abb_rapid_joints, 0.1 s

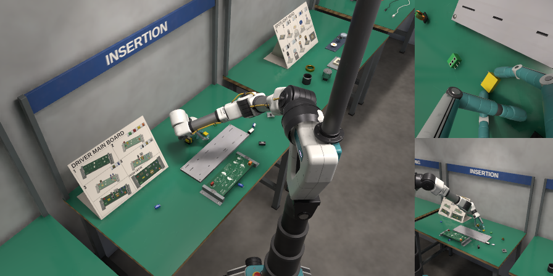R joints 20 49 -39 62 32 -95 -38, 330 -695 21, -47 -45 -76, 55 53 -65, 55, tips 0 53 154, 21 12 200, -21 12 200. Torso joints 524. Base. Camera 365 817 1513, -2 -70 -71, -100 3 0
MoveAbsJ [20.4,49.0,-39.1,62.4,32.5,-95.1,-38.0], vmax, fine, tool0;
g_MoveTo 55.1;
Set_thumb [0.0,53.3,154.3];
Set_index [21.2,12.1,199.9];
Set_middle [-21.0,12.1,199.9];
Set_torso [524.2];
Set_base [0.0,0.0,0.0];

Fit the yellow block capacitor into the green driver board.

MoveAbsJ [20.4,49.1,-39.1,62.5,32.5,-95.1,-37.9], vmax, fine, tool0;
g_MoveTo 49.4;
Set_thumb [0.0,53.3,154.2];
Set_index [17.2,10.1,200.9];
Set_middle [-17.0,10.1,200.9];
Set_base [-0.1,-0.1,0.0];
